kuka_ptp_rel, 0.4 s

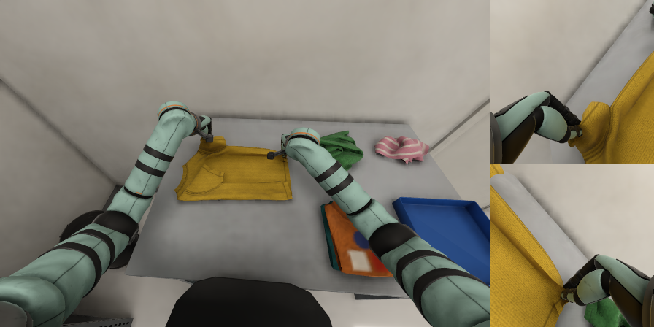R joints 45 20 -31 91 36 -91 68, 594 -92 39, 11 1 -99, 99 5 11, 0, tips 12 31 105, 15 42 105, 2 39 106. L joints 41 22 -12 98 48 -98 48, 600 177 94, 11 -2 -99, -98 14 -11, 0, tips 10 -32 105, 16 -41 105, 4 -42 107. Torso joints 231. Base. Camera 147 7 547, 60 6 -79, 8 -100 -1

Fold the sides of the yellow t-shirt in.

R: PTP_REL {A1 -3.96, A2 1.49, A3 -1.61, A4 6.09, A5 -6.28, A6 2.75, A7 1.98}
L: PTP_REL {A1 -8.54, A2 -2.62, A3 -1.60, A4 14.58, A5 -9.63, A6 -5.36, A7 10.06}
